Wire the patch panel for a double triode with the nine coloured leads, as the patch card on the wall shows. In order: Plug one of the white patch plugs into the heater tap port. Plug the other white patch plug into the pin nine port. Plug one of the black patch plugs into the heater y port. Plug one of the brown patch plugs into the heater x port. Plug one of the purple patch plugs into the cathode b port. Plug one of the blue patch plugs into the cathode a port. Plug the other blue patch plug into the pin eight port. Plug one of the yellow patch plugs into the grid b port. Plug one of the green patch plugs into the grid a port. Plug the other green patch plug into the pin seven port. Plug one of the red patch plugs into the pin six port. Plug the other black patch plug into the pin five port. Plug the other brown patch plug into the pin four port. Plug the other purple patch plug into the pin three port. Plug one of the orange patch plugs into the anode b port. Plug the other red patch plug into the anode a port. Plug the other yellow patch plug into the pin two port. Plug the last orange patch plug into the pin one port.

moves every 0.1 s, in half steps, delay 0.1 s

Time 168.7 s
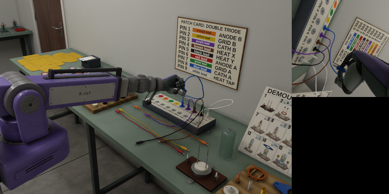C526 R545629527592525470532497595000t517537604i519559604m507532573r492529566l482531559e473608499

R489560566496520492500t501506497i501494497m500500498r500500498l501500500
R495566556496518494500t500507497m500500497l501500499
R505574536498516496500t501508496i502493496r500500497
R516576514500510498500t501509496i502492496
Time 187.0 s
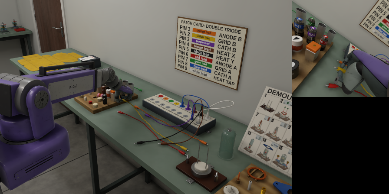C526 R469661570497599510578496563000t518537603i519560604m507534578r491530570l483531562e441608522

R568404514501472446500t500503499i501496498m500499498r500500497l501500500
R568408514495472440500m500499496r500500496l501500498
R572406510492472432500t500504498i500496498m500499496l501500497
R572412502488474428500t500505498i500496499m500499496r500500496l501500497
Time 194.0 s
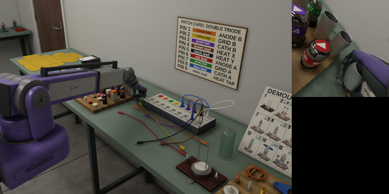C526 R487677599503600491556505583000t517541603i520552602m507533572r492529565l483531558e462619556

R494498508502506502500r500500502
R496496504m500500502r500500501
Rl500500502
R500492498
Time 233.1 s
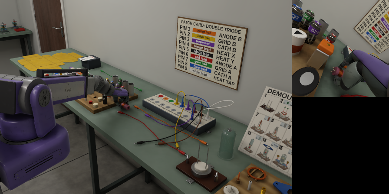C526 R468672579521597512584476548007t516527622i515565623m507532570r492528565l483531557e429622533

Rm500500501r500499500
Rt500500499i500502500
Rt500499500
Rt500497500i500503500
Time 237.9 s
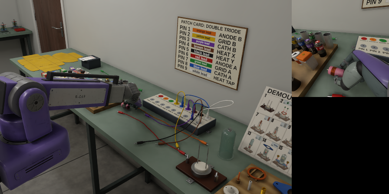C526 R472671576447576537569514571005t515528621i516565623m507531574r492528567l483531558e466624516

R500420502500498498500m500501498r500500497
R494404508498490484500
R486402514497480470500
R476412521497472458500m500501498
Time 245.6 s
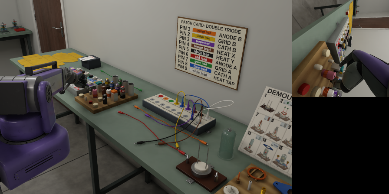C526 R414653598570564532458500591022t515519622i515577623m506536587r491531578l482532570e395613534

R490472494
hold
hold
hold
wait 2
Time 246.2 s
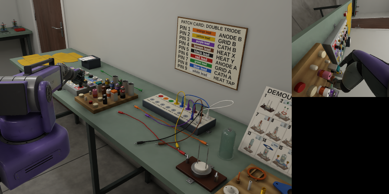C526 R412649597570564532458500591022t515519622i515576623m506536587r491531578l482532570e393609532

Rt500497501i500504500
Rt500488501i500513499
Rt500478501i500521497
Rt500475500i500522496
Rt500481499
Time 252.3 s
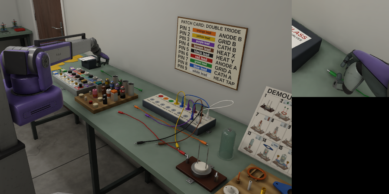C526 R416668726488599506577505564007t517529604i518566605m506536587r491532578l482532570e399611677

R498548500500500500500
R500532498
R500522498
R500510498
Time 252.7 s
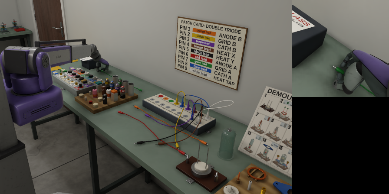C526 R415678727488599506577505564007t517529604i518566605m506536587r491532578l482532570e399621679

hold
R500500496
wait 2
R500504498t500501500
R500506498t500503499i500497499m500499497r500499497l501500499
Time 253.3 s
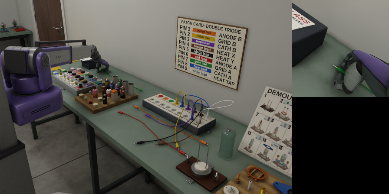C526 R415679727488599506577505564007t517529604i518566604m506536587r491532578l482532570e399622679

R500506496t500505499i500495499m500498496r500499496l501499496
R500506496t501505498m500498496r500499496l502499496
Rt500504499i500497500m500498496r500499496l502499496
Rt500504499i500497500m500498496r500499496l502500496
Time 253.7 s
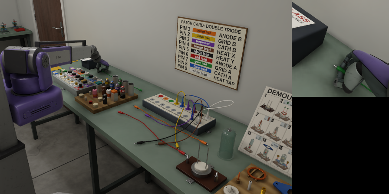C526 R416679727488599507577505564000t518534602i519561602m506534583r492531575l483531566e399623679

Rt500503500m500498496r500499496l501499496
Rt500503500i500497501m500499496r500499496l501499496
R500500498t500504499i500497500m500499496r500499496l500499496
R500498498t500505499i500496500m500499496r500499496
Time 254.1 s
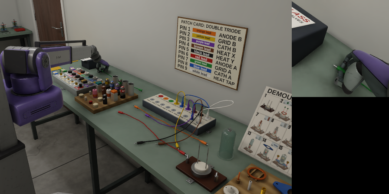C526 R415679727488599506577505564000t518536602i519559602m506532578r492529571l484530561e399623679

R500494498i501496499m500499496r500499496l500500498
R500490498m500499496r500499496l501501498
R500482498
R500474496m500500497r500500496l500501499
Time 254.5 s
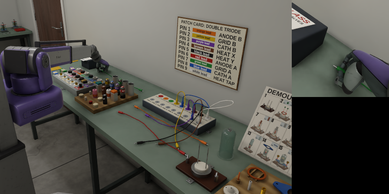C526 R415678727488599506577505564000t517537603i519559603m507531574r492528567l484530558e399622679

R500470496t501503499i500497499m500501499r500501498l500500501
R500470498t501502499m500502501r500501499l500500503
R500474498m500502504r500501501l500500505
R500480498m500501504r500501502
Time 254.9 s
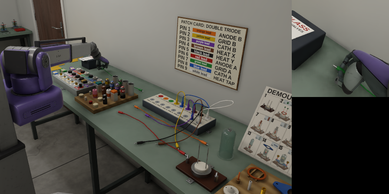C526 R415673727488599506577505564000t518537603i519559604m507532573r492529566l483531558e399618678

R500486498t500502499m500501504l500500504
hold
hold
hold
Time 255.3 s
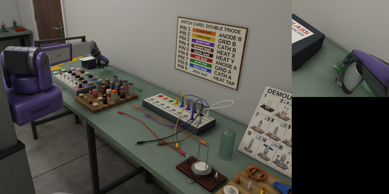C526 R415671727488599506577505564000t518537604i519559604m507533577r492530569l483531562e399616678

R506482492r499500500l501501502
R512464484504500498500
R527442473506502496500
R537430463506502494500
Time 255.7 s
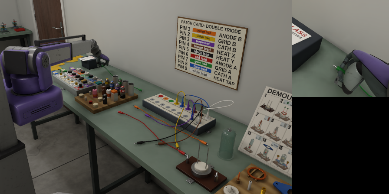C526 R417667725489599508577504564000t518537604i519559604m507533577r492530570l483531562e399613677

R545420457504500494500
R549418453500500492500
R551418451496500490500
R549420453494500490500
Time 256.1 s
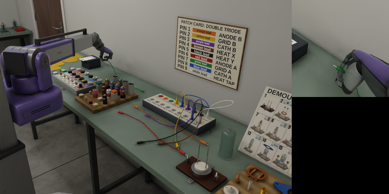C526 R427651717494599510577499564000t518537604i519559604m507533577r492530570l483531563e405602668

R551418453490500490500t500503499r500500498l501500500
R553418451488500488500t501504498i501496497m500500498r500500497l501500499
R551418451488498488500i501495497m500499497r500499496l501500498
R551420453488498486500t501505498m500499496r500499496l501500497
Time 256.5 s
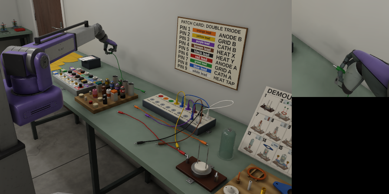C526 R437635708501600503577497564000t518537604i519559603m507533576r492530569l483531562e410588662

R549422453488496486500t501506497i501495497m500499496r500500496l501500497
R549420453488494484500t500506497m500500496r500500496
R549420451492492480500t500505498i500496498l501500498
R549422451495490476500t500506498i500495498r500500497
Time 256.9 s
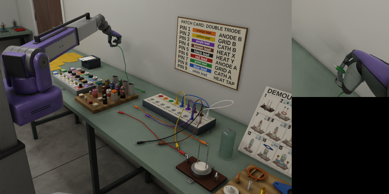C526 R448620698512599496574494567000t518537604i519558603m507533571r492529565l483531558e416575656

R549424447499488472500t501506497m500500499
R551426443503486468500i501495497
R553434437507484462500
R554444433507482458500
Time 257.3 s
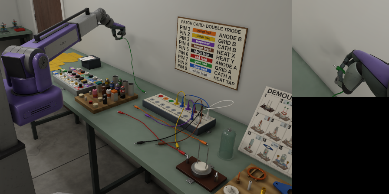C526 R459604688532595498565480573000t518537604i519559603m507533570r492529564l483531557e418566645

R556458427507482456500
R558468421505484452500
R560484417503484450500
R560498413499486448500
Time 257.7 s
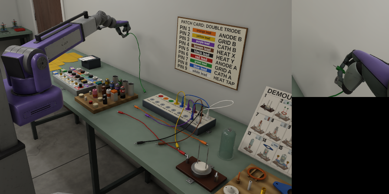C526 R471596674559580507546459579000t518537604i519558603m507533570r492529564l483531557e421568626

R558512413493488450500
R556524413489490452500
R556536417483492456500i501496498
R556544419479494460500t500503498i500497499m500500501r499500500l501500502
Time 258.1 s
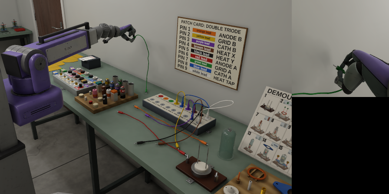C526 R484598657582556510523451584000t518537604i519558603m507533570r492529564l483531557e425580607

R556548425477496463500i500498499m500500504r499500502l501500504
R558550425475498465500m500500505r499500503l501500505
R560552431473502471500m500501505r500501503
R562552431471504473500t500503499m500501504l501501504
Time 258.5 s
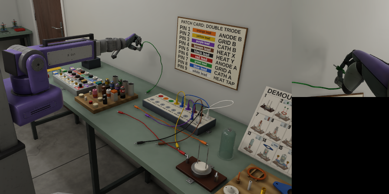C526 R496607642594535505509462592000t518537604i519559604m507533574r492529567l483530560e431594594

R562552429473506477500r500500501
R560550425472506481500
R556548423474508485500
R552546423476510487500t501504498i501496498l501500500
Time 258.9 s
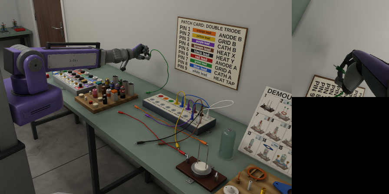C526 R508618628598521497508479597000t518537604i519559604m507533577r492530570l483531562e439604585

R550548419478512490500m500500498r499500497l501500499
R548546417480512492500t501505497i501495498m500499497r500500496l501500498
R544546415484512498500m500499496l501500497
R542544415490514502500t500506496i501495497m500499496r500500496
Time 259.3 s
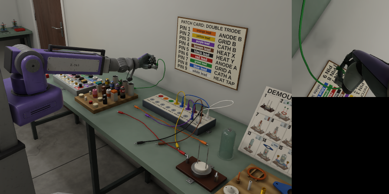C526 R518627612598512487514493599000t518537604i519559604m507533575r492530568l483531560e446612576

R542542413496516504500t500506497m500500496r499500496l500500498
R544544415498516504500
R546546417498516504500
R548550423498516504500
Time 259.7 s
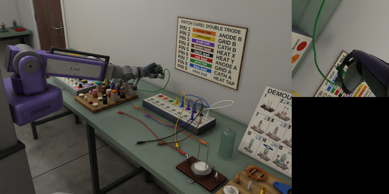C526 R527636595596514477524496597000t518537604i519559603m507533571r492529565l482531557e452617567

R548556431498514504500
R541558443498512504500
R527556463498508504500
R512546480498504504500
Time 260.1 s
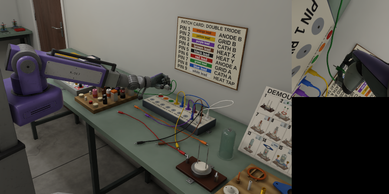C526 R536647582594516468532498595000t518537604i519559603m507533570r492529564l482531557e459626561

R504528494498502504500t501505497i500496498m500500499l501500500
Rt501503498i500497499m500500501r500500499l501500501
Ri500498499m500500503r500500501l501500503
R498498498m500500505r500500503l501500504
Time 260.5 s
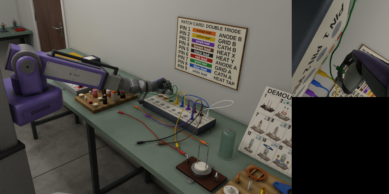C526 R537653580593517467533500594000t518537604i519559604m507533571r492529564l482531557e461630560

Rm500500505l501500505
Rm500501504r500500502
hold
hold
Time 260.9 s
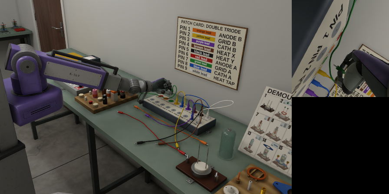C526 R537653580593517467533500594000t518537603i519559604m507533576r492529569l482531561e461630560

hold
hold
hold
Ri501496498
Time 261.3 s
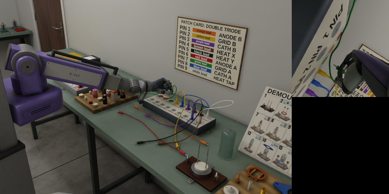C526 R537653580593517467533500594000t518537603i519559604m507534577r492529569l483531562e461630560

Rm500500499r500500498l501501500
hold
Rm500499498r500500497l501500499
hold
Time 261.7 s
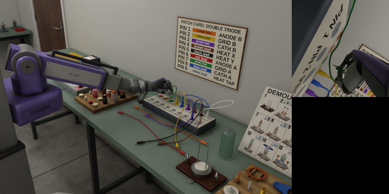C526 R537653580593517467533500594000t518537604i519559604m507534576r492529568l483531561e461630560

hold
hold
hold
R500500500
hold
hold
R498498500
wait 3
R500518496
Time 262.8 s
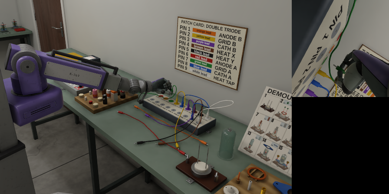C526 R537653580593517467534500594000t518537604i519559604m507533575r492529567l483531560e461630560

R500534494
R502534496
R500522498
R500514498
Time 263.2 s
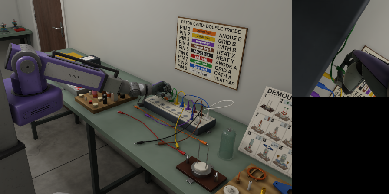C526 R537658580593517467533500594000t518537604i519559604m507533575r492529567l483531560e461634560

R500508498
R500504498
R500504498
hold
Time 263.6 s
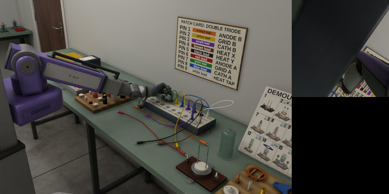C526 R537660580593517467533500594000t518537604i519559604m507533575r492529567l483531560e462636560

R500500500
hold
hold
hold
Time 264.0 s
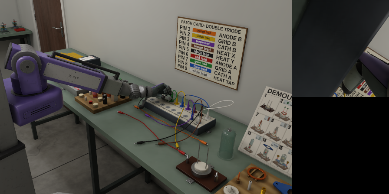C526 R537660580593517467534500594000t518537604i519559604m507533575r492529567l483531560e462637560

R498500500t500507497i501493496
R496500500t501512494i502488493
R496502500t501514492i503486491m500500498r499500497l501500499
R496502500t502514492m500500497l501500498
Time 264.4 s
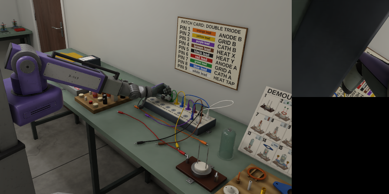C526 R537660580593517467534500594000t518538603i520558604m507533575r492529567l483531560e462637560

R498504500500500502500t502517489i502484488m500500497r499500496
R498506500502500504500t503520486i504483486m500500497r500500497
R500508498502500506500t504523483i505481485l501500499
R500510498502500508500t504525480i505479482
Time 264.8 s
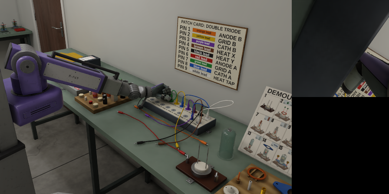C526 R536661580592519467534500594000t517538604i519557603m507533571r492529564l483530558e461637560

R500510498502500508500t505527477i506478480
R500510500504500508500t505528475i506477478
R500512500
R500514498502500504500
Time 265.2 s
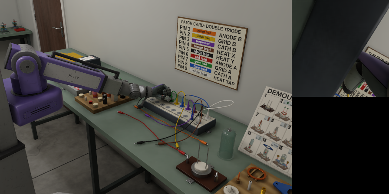C526 R536663580591525467534500594000t516539604i519557603m507533570r492529564l483530557e462636560

R500516498
R502516498
hold
hold
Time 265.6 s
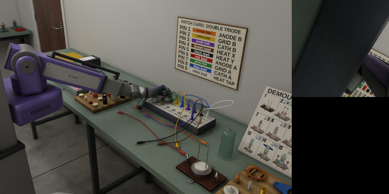C526 R536664580591526468534500594000t515539604i519557603m507533570r492529564l483530557e462637560

R502504500t507522482i505480484
R502502500t502508495i501492496l500501500
R502500498t500499500i500501500r500500501l500500501
Rr500500501l500499500
Rt500499500i500501500r500499500l501500500
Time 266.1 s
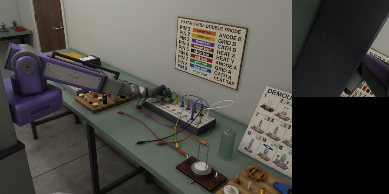C526 R536664580591526468534500594000t515538604i519558603m507533570r492529564l482531557e462637560

Ri500501500r500500499
Rt500497500i500503501
Rt501492501i499507502m500500504r500500503l500500504
Rt501490500i498509502m499502509r499501506l500500509
Rt502493500i498506501l500500506
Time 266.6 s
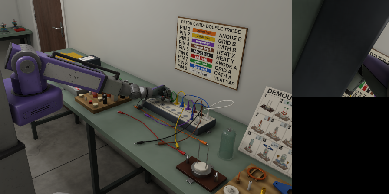C526 R536664580591526468534500594001t515533605i518564605m507533572r493529566l483530558e462637559

Rt502498499i500501500m499503509r499503506l500500506
R496498502m500501504r499502505l500502507
R480488508m500501503
R460474513t501501500i500499500m500501503r500500503l500502505
